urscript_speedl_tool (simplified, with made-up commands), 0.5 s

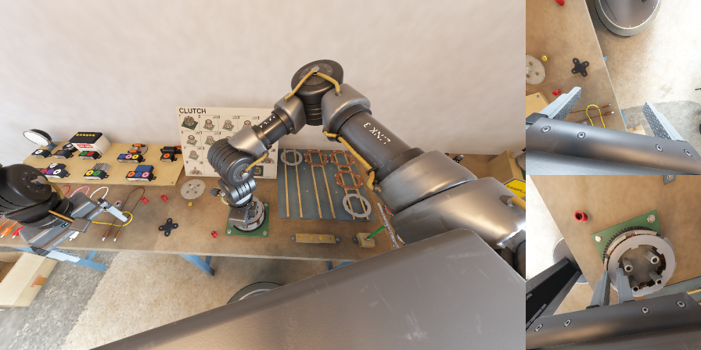R -63 559 249, 0 100 0, 16 0 99, 13. L -420 448 158, 0 100 0, -53 0 -85, 110. Base. Head -15 51. Camera 641, 0 78 62, 100 0 0

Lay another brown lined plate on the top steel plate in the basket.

right: speedl(in_tool([0.000, 0.000, 0.001, 0.00, 0.00, 0.01]), a=5)
right: rq_move(190)
left: speedl(in_tool([0.000, 0.000, 0.000, 0.00, 0.00, 0.00]), a=5)
left: rq_move(0)
set_base([0.000, 0.000, 0.000])
set_head([0.00, 0.00])
